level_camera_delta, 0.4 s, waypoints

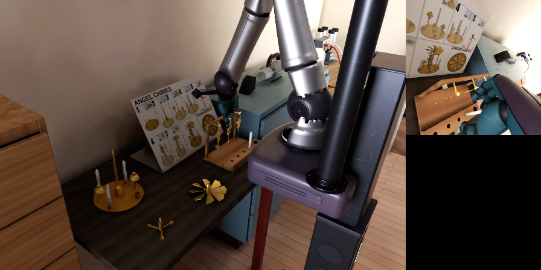R 98 543 1094, 18 98 6, -3 -6 100, 27, tips 15 17 124, 15 76 125, 6 44 74, -9 40 66, -22 39 60. Base. Camera 740, 1 49 87, 100 -2 0

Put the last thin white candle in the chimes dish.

R612572581497548522501t500501501i500499500m500500500r500500500l500500500 B500500500
